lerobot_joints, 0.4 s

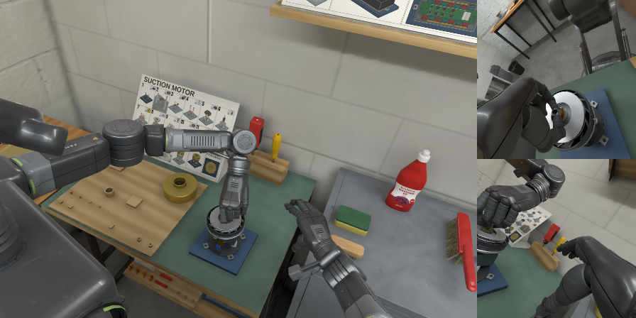R joints 94 55 -125 89 -137 -28 -134, 554 -190 152, 34 55 -76, 50 58 64, 96, tips 15 -12 123, 21 106 124, 4 106 125, -13 107 122, -28 104 102. L joints 83 1 -88 45 118 -96 -106, 476 -24 132, 0 0 -100, 87 48 0, 2, tips 18 -34 106, 18 -58 108, 7 -45 64, -10 -43 57, -21 -42 52. Torso joints 318. Base. Camera -24 -387 868, 63 43 -64, 61 -79 7
{"right_j1.pos": 94.4, "right_j2.pos": 55.1, "right_j3.pos": -125.4, "right_j4.pos": 88.5, "right_j5.pos": -137.0, "right_j6.pos": -28.3, "right_j7.pos": -134.3, "right_grip.pos": 100, "right_thumb_x.pos": 14.9, "right_thumb_y.pos": -12.1, "right_thumb_z.pos": 123.1, "right_index_x.pos": 21.1, "right_index_y.pos": 105.7, "right_index_z.pos": 124.2, "right_middle_x.pos": 4.0, "right_middle_y.pos": 106.3, "right_middle_z.pos": 125.3, "right_ring_x.pos": -12.5, "right_ring_y.pos": 106.7, "right_ring_z.pos": 121.6, "right_little_x.pos": -28.1, "right_little_y.pos": 104.4, "right_little_z.pos": 102.2, "left_j1.pos": 83.2, "left_j2.pos": 1.5, "left_j3.pos": -87.6, "left_j4.pos": 45.3, "left_j5.pos": 118.2, "left_j6.pos": -96.5, "left_j7.pos": -106.4, "left_grip.pos": 2, "left_thumb_x.pos": 17.6, "left_thumb_y.pos": -34.1, "left_thumb_z.pos": 106.0, "left_index_x.pos": 18.5, "left_index_y.pos": -57.7, "left_index_z.pos": 108.5, "left_middle_x.pos": 6.7, "left_middle_y.pos": -44.8, "left_middle_z.pos": 64.2, "left_ring_x.pos": -10.1, "left_ring_y.pos": -42.8, "left_ring_z.pos": 57.1, "left_little_x.pos": -21.4, "left_little_y.pos": -41.7, "left_little_z.pos": 52.0, "t1.pos": 318.1, "forward.pos": 0.0, "left.pos": 0.0, "turn_left.pos": 0.0}

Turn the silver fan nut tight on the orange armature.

{"right_j1.pos": 94.4, "right_j2.pos": 55.1, "right_j3.pos": -125.4, "right_j4.pos": 88.5, "right_j5.pos": -137.0, "right_j6.pos": -28.3, "right_j7.pos": -134.4, "right_grip.pos": 100, "right_thumb_x.pos": 14.9, "right_thumb_y.pos": -12.0, "right_thumb_z.pos": 123.1, "right_index_x.pos": 21.1, "right_index_y.pos": 105.6, "right_index_z.pos": 124.3, "right_middle_x.pos": 3.9, "right_middle_y.pos": 106.3, "right_middle_z.pos": 125.3, "right_ring_x.pos": -12.6, "right_ring_y.pos": 106.7, "right_ring_z.pos": 121.6, "right_little_x.pos": -28.2, "right_little_y.pos": 104.3, "right_little_z.pos": 102.2, "left_j1.pos": 82.1, "left_j2.pos": 7.4, "left_j3.pos": -85.9, "left_j4.pos": 54.1, "left_j5.pos": 117.9, "left_j6.pos": -87.8, "left_j7.pos": -92.3, "left_grip.pos": 6, "left_thumb_x.pos": 17.5, "left_thumb_y.pos": -31.2, "left_thumb_z.pos": 106.3, "left_index_x.pos": 18.2, "left_index_y.pos": -60.5, "left_index_z.pos": 108.5, "left_middle_x.pos": 6.7, "left_middle_y.pos": -44.8, "left_middle_z.pos": 63.9, "left_ring_x.pos": -10.1, "left_ring_y.pos": -42.7, "left_ring_z.pos": 56.1, "left_little_x.pos": -21.3, "left_little_y.pos": -40.8, "left_little_z.pos": 51.4, "t1.pos": 318.2, "forward.pos": 0.0, "left.pos": 0.1, "turn_left.pos": 0.0}
